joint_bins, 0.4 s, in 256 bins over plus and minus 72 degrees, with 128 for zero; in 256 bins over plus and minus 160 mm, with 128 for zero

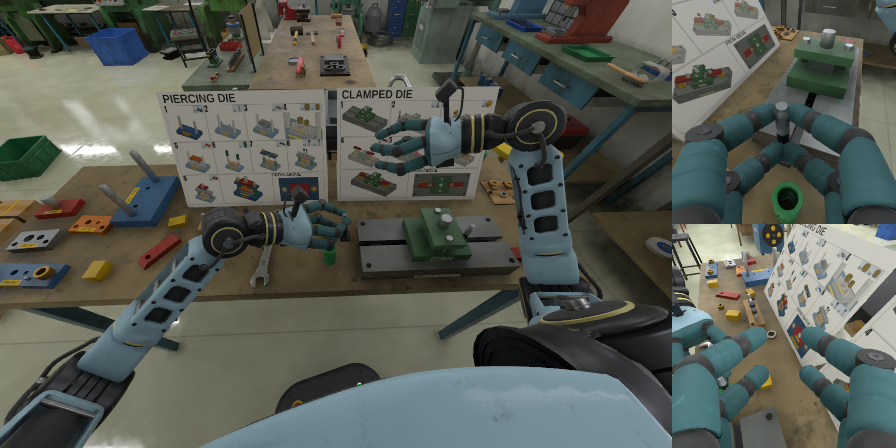R joints 13 42 19 125 -86 79 -115, 464 -218 249, 52 77 -37, 83 -56 0, 26, tips 19 -21 131, 19 21 131, -19 21 131, -19 -21 131. L joints 34 25 -49 117 -109 52 -114, 403 -115 128, 11 -92 -38, -99 -11 0, 6, tips 19 9 131, 19 -13 131, -19 -6 130, -19 6 130. Torso joints 630. Base. Camera 125 -23 504, 59 -17 -79, -28 -96 0

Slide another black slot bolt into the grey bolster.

128 128 128 128 128 128 128 59 128 128 128 128 128 128 128 128 128 128 128 128 122 126 124 122 126 122 120 0 128 128 128 128 128 128 128 128 128 128 128 128 128 128 128 128
